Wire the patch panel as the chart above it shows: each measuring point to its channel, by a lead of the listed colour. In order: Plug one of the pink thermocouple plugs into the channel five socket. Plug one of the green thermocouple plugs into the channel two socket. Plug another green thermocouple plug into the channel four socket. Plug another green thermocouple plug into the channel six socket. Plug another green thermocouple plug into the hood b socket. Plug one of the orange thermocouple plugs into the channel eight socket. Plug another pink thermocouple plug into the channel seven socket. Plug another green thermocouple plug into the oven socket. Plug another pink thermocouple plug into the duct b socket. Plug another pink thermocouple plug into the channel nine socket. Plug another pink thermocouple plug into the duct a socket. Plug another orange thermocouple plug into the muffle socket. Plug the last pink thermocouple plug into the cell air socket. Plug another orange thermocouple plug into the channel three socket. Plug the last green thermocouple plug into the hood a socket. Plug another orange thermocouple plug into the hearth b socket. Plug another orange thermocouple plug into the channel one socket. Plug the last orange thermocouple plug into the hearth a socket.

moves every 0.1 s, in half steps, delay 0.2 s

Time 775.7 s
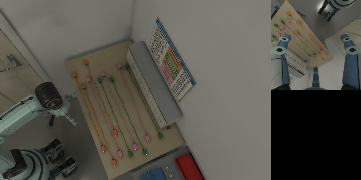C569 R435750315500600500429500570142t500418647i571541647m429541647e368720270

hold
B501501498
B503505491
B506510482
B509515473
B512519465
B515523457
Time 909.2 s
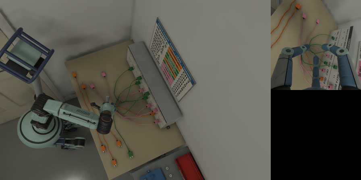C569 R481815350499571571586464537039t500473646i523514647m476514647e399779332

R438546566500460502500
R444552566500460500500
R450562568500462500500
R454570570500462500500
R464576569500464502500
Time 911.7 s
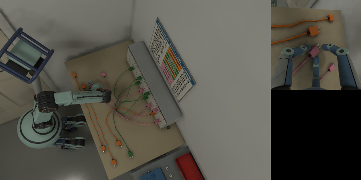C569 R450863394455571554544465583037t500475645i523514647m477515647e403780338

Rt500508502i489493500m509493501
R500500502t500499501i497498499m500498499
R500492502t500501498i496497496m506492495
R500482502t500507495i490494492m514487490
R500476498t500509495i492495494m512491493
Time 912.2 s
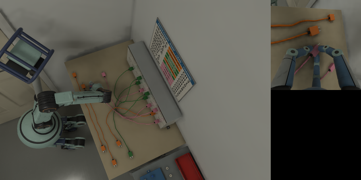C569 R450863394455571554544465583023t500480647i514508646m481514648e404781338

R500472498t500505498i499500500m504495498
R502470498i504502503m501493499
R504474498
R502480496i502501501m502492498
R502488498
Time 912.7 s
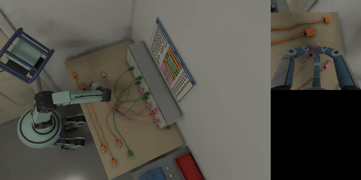C569 R450856394455571554544465583018t500480646i509505643m484513646e401780337

hold
R500500500
hold
R500496498
R504472494
R510444486500504500500
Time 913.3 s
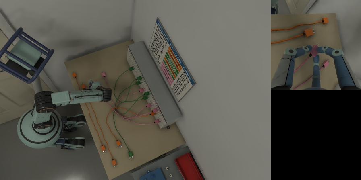C569 R450854394455571554544465583019t500480646i510506643m483512646e400779337

R519426477500518500500
R527418471500530500500
R533422467500536500500
R535430467500538500500t500507497i498499499m506492496
R541436467500538502500t500508496i496498498m508491495
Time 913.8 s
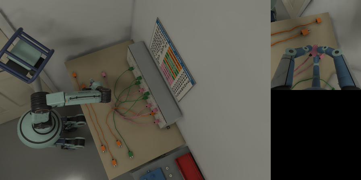C569 R455839389462571559554465577019t500480646i510506643m483512646e395778335

R543444467500538500500t500510495i495497497m510490494
R545452467500538500500t500508496i498499498m507491495
R545456469500536500500t500509496i498499498m509489494
R549460468500536500500t500510495i497499498m510487493
R553464468500538500500t500511495i496498498m512486493
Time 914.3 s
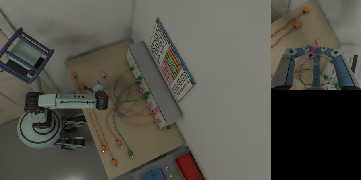C569 R466823380485571569577465553015t500481645i506503641m484513646e389776334

R553470468500538498500t500512494i496498498m512486492
R555474468500538498500
R555478470500538500500m512485492
R557484472500538500500
R559488472500538498500
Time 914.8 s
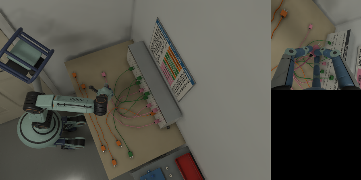C569 R481813371509571570591465524012t500481645i502502638m484513646e389776334

R561490472500538498500
R563496472500538498500
R563500472500538500500m511484492
R563504474500538500500
R565510476500538498500
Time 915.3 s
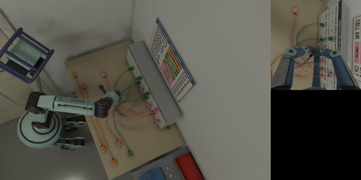C569 R498810363533571562593465491012t500481645i502501638m484513646e392777334

R567516478500538498500
R571520478500538498500
R571526482500538498500
R573532484500538500500
R578538485498538500500m510483492
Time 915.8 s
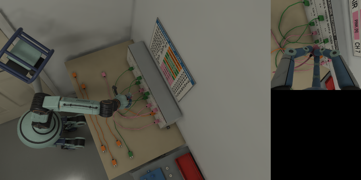C569 R517813356552571547584465459012t500481645i502501638m484513646e398778334

R578544489498534498500
R574544496500526498500
R566542502500516498500
R550530506
R532516507
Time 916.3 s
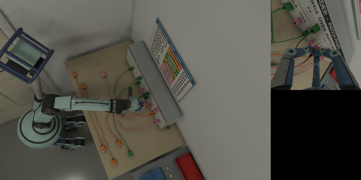C569 R537823351564571529568465435012t500481645i502501638m484512646e410784334

R518506505t501510496i502501502m507485494
R506502502500500500500t501506498i507504505m502489497
Rt501504498i509505505m501491498
hold
Rm505494497
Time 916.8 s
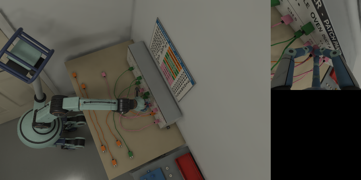C569 R546828352565571527566465434014t500480645i504502640m482511646e418788335

R500500502i501500500
R504498506496494498500
R510498508492490498500
R512500508494492500500
R512500506t501504499m507494497
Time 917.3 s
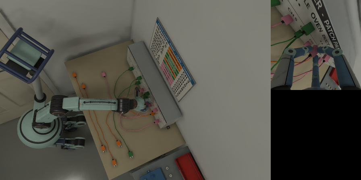C569 R546828353565571527567464435020t500480645i510506643m480511646e418788335

R510500504
R508500504
R506500502
hold
hold
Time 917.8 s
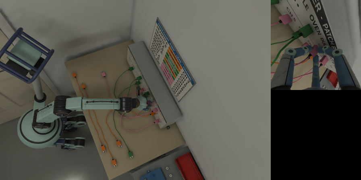C569 R549828354564572528569462439020t500479645i510506643m481511646e422790335

Rm506495497
R502500502t501507497i498499499m508494496
R506502504502502498500t500511495i493496496m514491493
R510504504504504498500t500513494i491495494m516490491
R514504506506504500500t500515493i489494493m520487489
R518506509t500517491i490494493m522483486
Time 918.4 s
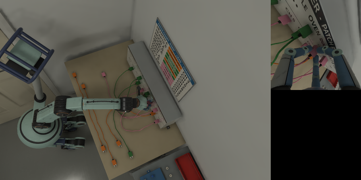C569 R549828354564571528569462438018t500480645i508505642m482511646e422791335

R520506509t500519490i491495494m524481483
R520508511t500522488i491495493m527480480
R516506507t500524486i489494492m530479477
R516508507502500498500i489494491m532480476
Ri490495492
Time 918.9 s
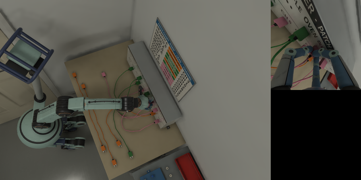C569 R552828355565571528568464436011t500481644i499499635m483511645e425793335

Ri491495493
R512508506500500500500t500518491i493496495m525484484
R506506504t500506498i498499499m509494496
R502504500t500499500i501500500m499500500
R498502498t500497500i503501500m497501500
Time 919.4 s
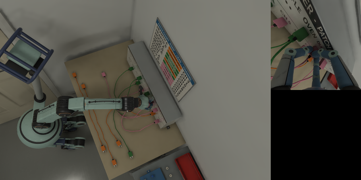C569 R552828356565571528567464436012t500482644i497498634m483512645e425793335

R492500496t500495500i505503501m496502500
R486500492m497501500
R478494489t500498500
R467476481500504500500t500499501i512507507
R455454471500510500500t500498502i516510509m498500501
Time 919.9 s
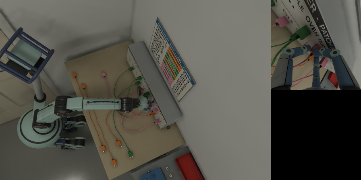C569 R550828354565570528567464436018t500476645i502501635m479514646e423791335

R447440460500522500500i517510509
R444436452500534502500t500498501i512507505m498500501
R444444446500540502500i508504503
R446460444500540502500t500499500
R446476444500540500500t500499500
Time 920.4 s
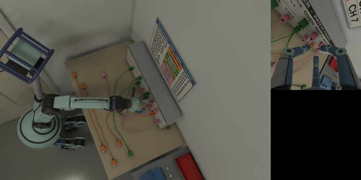C569 R537814344569570516554464424035t500474647i520512645m477514647e409783334

R446488444498540500500i501501500
R448500444498540502500i501501500
R450512444500540502500
R452526448500540502500
R454534449500540502500
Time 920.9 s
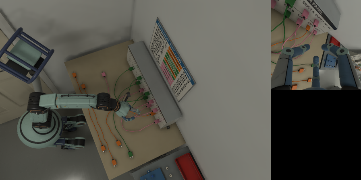C569 R522810328571570490523464409038t500472647i523514646m477514647e393777334

R458540451500540502500
R460546453500540502500
R463552459498540500500
R463558461498540500500
R465562461500540502500
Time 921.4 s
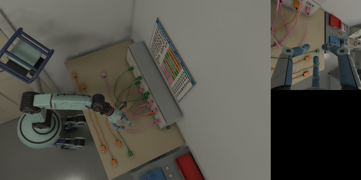C569 R510820315562571466489465407039t500472647i524514646m477514647e384775334

R469568461500542502500
R471578465500542500500
R473582469500538500500
R475584473500532500500
R479580477500524500500
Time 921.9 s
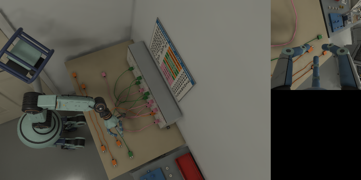C569 R501839304546571446456465417039t500472647i524514646m477514647e386776334

R487562484
R494544492500504502500
R496524498
hold
hold
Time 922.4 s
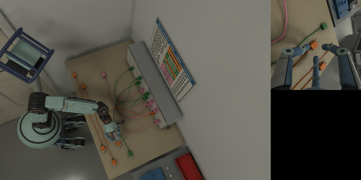C569 R496856299537571440445465425039t500472647i524514646m477514647e393777334

hold
R510504488
R517512475
R517520475
R513524482
R508524490
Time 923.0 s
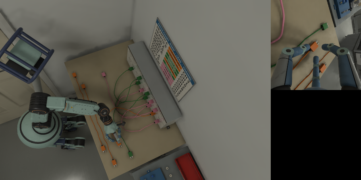C569 R498858297537571440445465425039t500472647i524514646m477514647e396778334

R504522494
R502516498
R500512500
hold
R498510498t500503501i495497500m504496500
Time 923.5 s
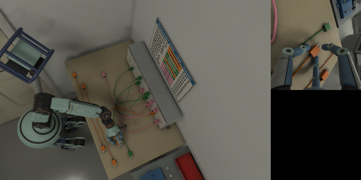C569 R500863294537571440445465424038t500474646i524514646m477514647e399779334

Rt500509501i490494500m509493500
Rt500509501i490494500m509493500
R500500498t500499501m500498500
R498492498t500502498i496498497m506492495
R498484498t500508495i491495493m514488490
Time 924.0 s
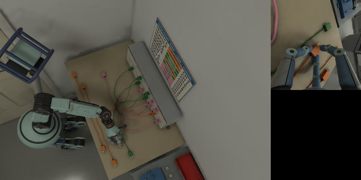C569 R500863294537571440445465424024t500481647i516509647m482514648e399779334

R498476500500500500500i493496494m513491493
R500472502t500506497i500500499m505494497
R500470504i504502502m502492498
R498474504m501491498
R496480502i502501501
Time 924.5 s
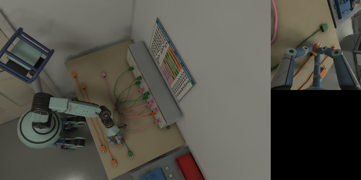C569 R500859294537571440445465424016t500480646i508504641m486513645e397778334

R498488502
hold
R500498500
hold
hold
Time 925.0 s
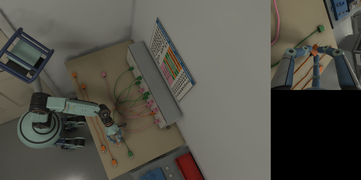C569 R499854295537571440445465424020t500480646i511506643m483512646e395778334

hold
R498472510500498500500
R497440520500492500500
R495420538500480500500
R496418554500470500500
R500424564502464500500t500507497i499500500m505492497
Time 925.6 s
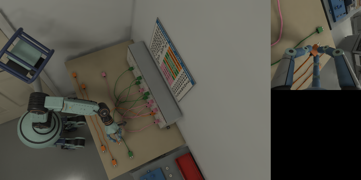C569 R499848297539571441447465423020t500480646i511506643m483512646e392777334

R504436568502462498500t500509497i497498499m507490496
R508444572502460498500t500510496i495497498m509489495
R510452574502460500500t500511495i494497497m511488494
R516460573502460500500t500512494i494497496m513487492
R518466573502460500500t500514493i495497496m514486491
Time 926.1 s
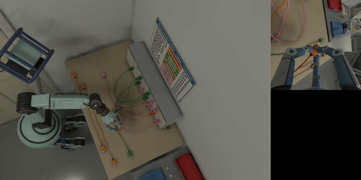C569 R500829315556571457474466410018t500480646i509505642m483512646e379774333

R520474573502460500500i497498498m514485491
R522480573502462500500t500513494m513484491
R526486575502460500500
R528490575504460500500
R531496577504460500500
